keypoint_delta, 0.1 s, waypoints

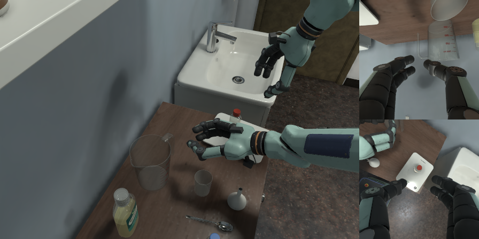R 261 499 663, -30 94 13, -3 -15 99, 59, tips 0 -42 176, 15 40 178, -15 40 178. L 58 612 536, -78 44 45, -50 0 -87, 21, tips 0 22 177, 15 -21 178, -15 -21 178. Camera 774, 1 71 71, 100 -1 0

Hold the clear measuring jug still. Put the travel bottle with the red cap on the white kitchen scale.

R501498500501501496501500505t500500500i500500500m500500500 L528468478498500496502500504t500500500i500499500m500500500
